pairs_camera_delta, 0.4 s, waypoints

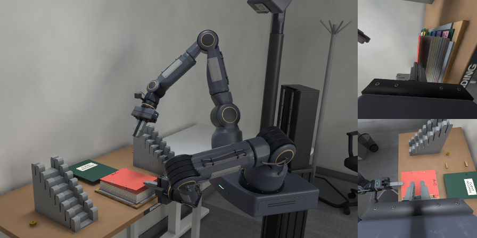R -184 65 1530, -37 89 -27, -82 -18 54, 14. L -135 275 1491, -83 -13 54, 1 97 24, 0. Base. Camera 746, 4 -96 -27

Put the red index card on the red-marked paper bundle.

R: position x=+0 y=+0 z=+0 | L: position x=+0 y=+5 z=+1 grip=+1 | base forward=+0 left=+0 turn_left=+0.0
